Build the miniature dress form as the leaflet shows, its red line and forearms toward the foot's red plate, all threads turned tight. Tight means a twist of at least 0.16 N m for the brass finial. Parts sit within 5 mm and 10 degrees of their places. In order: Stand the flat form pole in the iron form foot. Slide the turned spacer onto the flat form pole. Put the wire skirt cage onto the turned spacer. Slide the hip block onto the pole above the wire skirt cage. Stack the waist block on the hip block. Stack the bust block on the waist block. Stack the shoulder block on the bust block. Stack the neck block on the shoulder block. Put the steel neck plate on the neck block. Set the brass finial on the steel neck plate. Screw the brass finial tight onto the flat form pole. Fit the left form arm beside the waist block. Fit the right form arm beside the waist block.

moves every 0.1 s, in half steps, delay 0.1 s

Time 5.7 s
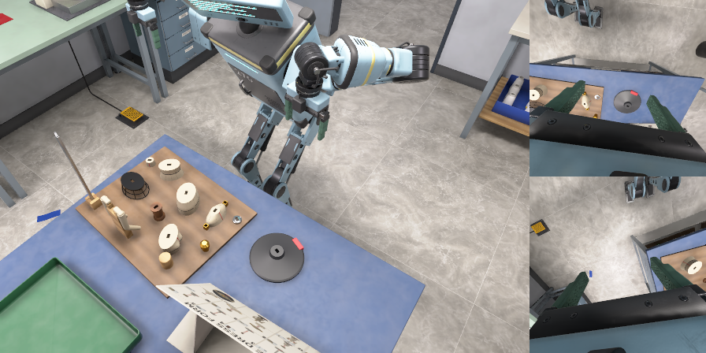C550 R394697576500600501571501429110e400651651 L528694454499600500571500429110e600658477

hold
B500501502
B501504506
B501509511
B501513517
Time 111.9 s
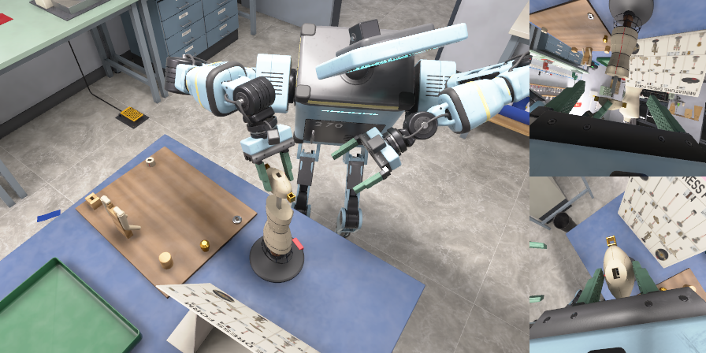C550 R508684393526585455414499449052e445662471 L550693409416546471534501406110e666643447

R500512500
R500512500
R500512500
R500512500
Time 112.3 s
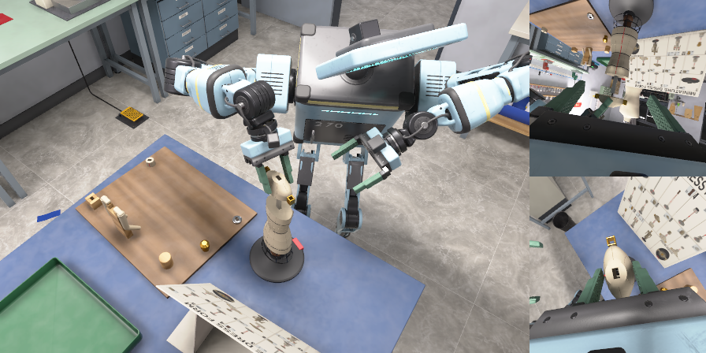C550 R508686393527585455414499449052e444663471 L550693409416546471534501406110e666643447

R500512500
R500512500
R499512498
R499510498
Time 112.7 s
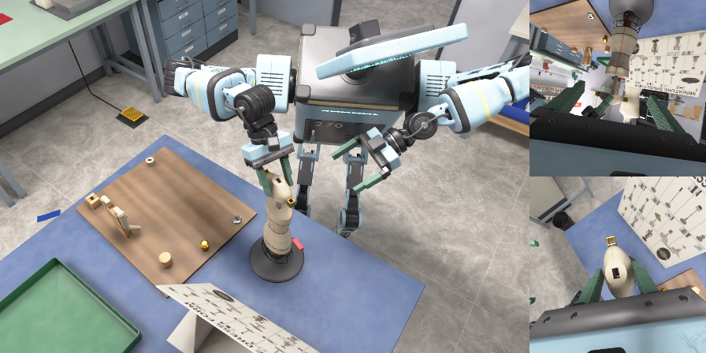C550 R508689393526585455414499448052e444663471 L550693409416546471534501406110e666643447

R498510501
R498508501
R500504500
hold
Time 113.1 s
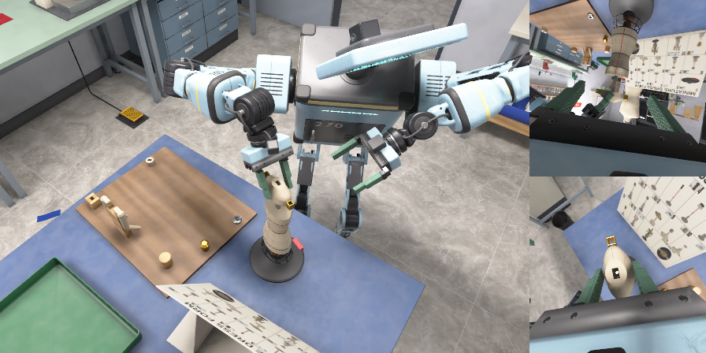C550 R508691393527585455414499448052e443664471 L550693409416546471534501406110e666643447

hold
R501512502
R501526502500498500500
R500540500
R502548499
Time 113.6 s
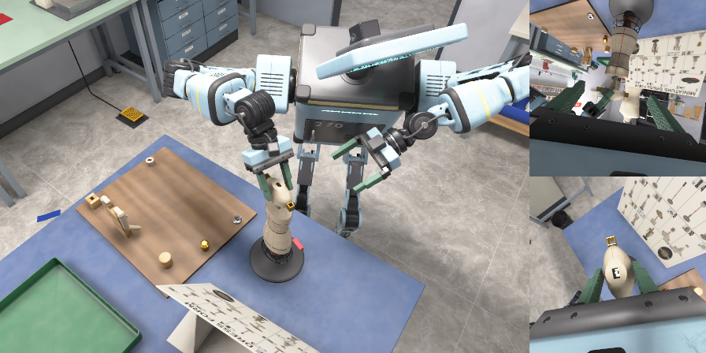C550 R508693393527585455415499448052e443665472 L550693409416546471534501406110e666643447

R502548499
R500540500e492520497
R500530500e494518497
R500520500500500500516
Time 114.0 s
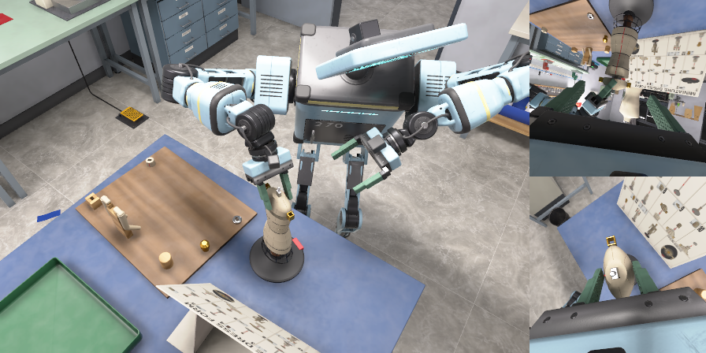C550 R508703393527585455415499448052e441669471 L550693409416546471534501406110e666643447

R500510500
hold
hold
hold
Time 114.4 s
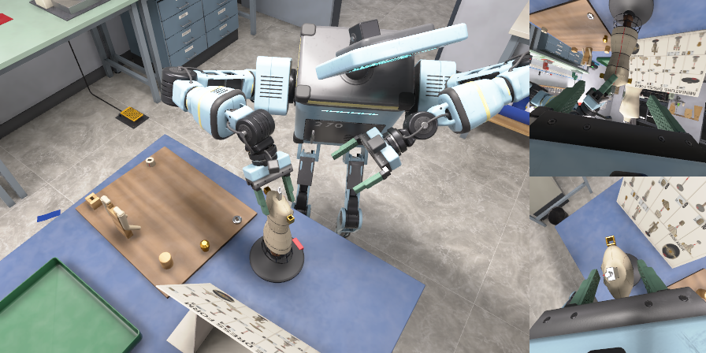C550 R508706393527585455415500448068e441670471 L550693409416546471534501406110e666643447

hold
R500478500
R498456501
R491438509500506500500
R476436519500514500481
